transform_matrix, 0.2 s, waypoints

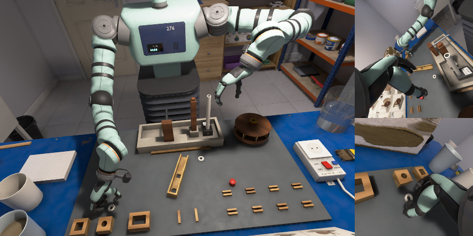R 631 -224 29, 10 18 -98, 50 -86 -10, 20, tips 14 17 90, 14 62 91, 5 37 63. L 425 201 270, 0 0 -100, -33 95 0, 56, tips 13 -5 105, 18 -74 105, 4 -73 105. Base. Camera 936 25 650, -75 0 -66, 7 100 -7
right matrix: 0.860 0.500 0.101 0.631 0.479 -0.860 0.177 -0.224 0.176 -0.104 -0.979 0.029; gripper: 0.020; thumb: 0.014 0.017 0.090; index: 0.014 0.062 0.091; middle: 0.005 0.037 0.063
left matrix: -0.946 -0.326 -0.001 0.425 -0.326 0.946 -0.001 0.201 0.001 -0.001 -1.000 0.270; gripper: 0.056; thumb: 0.013 -0.005 0.105; index: 0.018 -0.074 0.105; middle: 0.004 -0.073 0.105
base: 0.000 0.000 0.000

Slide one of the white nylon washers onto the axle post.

right matrix: 0.859 0.501 0.104 0.630 0.481 -0.860 0.174 -0.223 0.177 -0.099 -0.979 0.025
left thumb: 0.012 -0.004 0.105
